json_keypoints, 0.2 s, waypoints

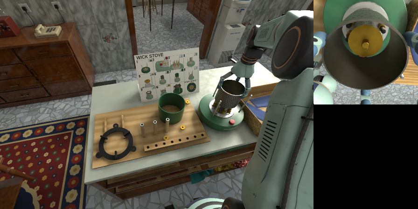R 476 -294 1049, -1 0 -100, -34 -94 1, 115, tips 0 -66 147, 56 32 147, -57 32 147. Base. Head -12 50. Camera 47 194 1534, 63 -13 -77, -21 -98 0
{"arm": {"points": [476.5, -293.4, 1169.0, 498.6, -230.5, 1048.6, 452.5, -357.0, 1049.3], "thumb": [0.0, -66.0, 146.9], "index": [56.2, 31.7, 147.4], "middle": [-56.8, 32.3, 147.2]}, "base": [0.0, 0.0, 0.000], "head": [-0.211, 0.872]}

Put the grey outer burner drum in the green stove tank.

{"arm": {"points": [476.7, -292.4, 1167.0, 496.2, -236.6, 1046.6, 455.2, -349.0, 1047.3], "thumb": [0.0, -54.3, 147.7], "index": [40.7, 23.1, 148.3], "middle": [-40.4, 21.6, 148.2]}}
